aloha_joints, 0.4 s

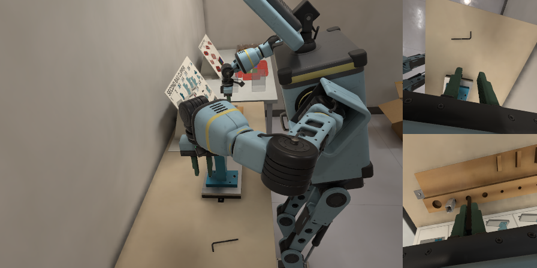R joints 103 85 -114 95 -92 67 10, 361 -558 79, 1 0 -100, -2 100 0, 8. L joints 134 70 -112 122 -77 92 -40, 366 341 291, 0 0 -100, 100 0 0, 30. Torso joints 498. Base. Camera 207 1034 851, 18 -84 -52, -98 -15 -11
[2.331, 1.229, -1.946, 2.123, -1.344, 1.600, -0.706, 0.27, 1.791, 1.485, -1.982, 1.666, -1.612, 1.161, 0.169, 0.07, 0.498, 0.000, 0.000, 0.000]

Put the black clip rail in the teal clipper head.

[2.331, 1.229, -1.947, 2.123, -1.344, 1.600, -0.706, 0.27, 1.837, 1.474, -1.896, 1.899, -1.657, 1.304, -0.021, 0.00, 0.498, 0.000, 0.000, 0.000]
